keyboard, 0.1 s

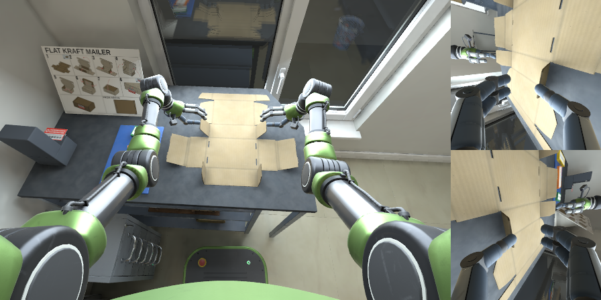R 180 741 567, -83 56 4, -56 -83 2, 39, tips 0 -24 143, 12 32 147, -12 32 147. L -111 741 578, 83 56 -3, -56 83 2, 39, tips 0 23 144, 12 -33 146, -12 -33 146. Base. Head 0 60. Camera 1653, 0 87 50, 100 0 0

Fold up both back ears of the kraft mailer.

R> a8 r3 z5 thumb 0 -3 1 L> d8 r3 z4 thumb 0 3 0
